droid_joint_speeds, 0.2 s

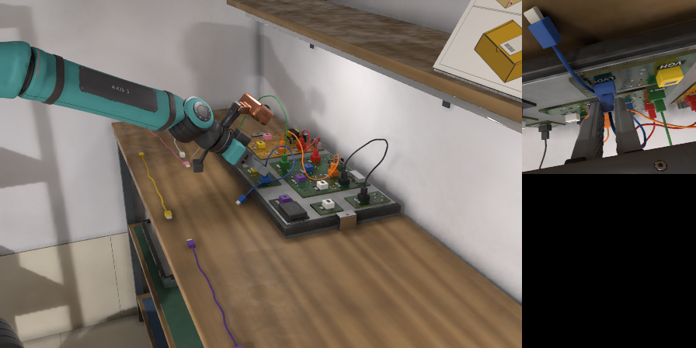R joints 5 -5 121 -40 21 50, 719 -114 68, 70 -30 -65, 39 92 0, 13. Base. Camera -136 -1011 616, 63 66 -41, 72 -69 -1

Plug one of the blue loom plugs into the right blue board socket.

[0.00, 0.00, 0.00, -0.01, 0.00, 0.01, 0.97, 0.000, 0.000, 0.00]
